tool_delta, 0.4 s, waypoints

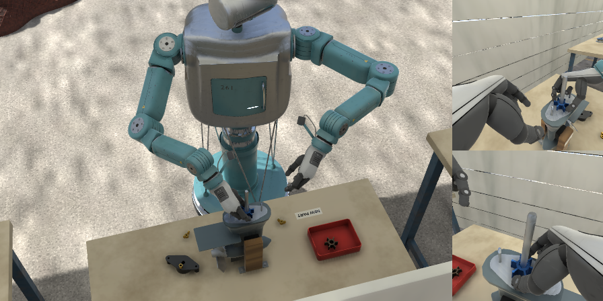R 13 1425 984, 53 84 10, 22 -2 -98, 24, tips 16 19 124, 15 71 125, 6 45 64. L 143 1334 1032, -57 82 6, 11 0 99, 28, tips 15 -17 124, 16 -77 126, 6 -44 74. Base. Camera 1711, -3 75 66, 100 4 0

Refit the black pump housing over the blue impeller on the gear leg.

R467499452500500500538t500475500i500527500m500499509 L500500500500500500501t500500500i500501500m500500500 B500500500
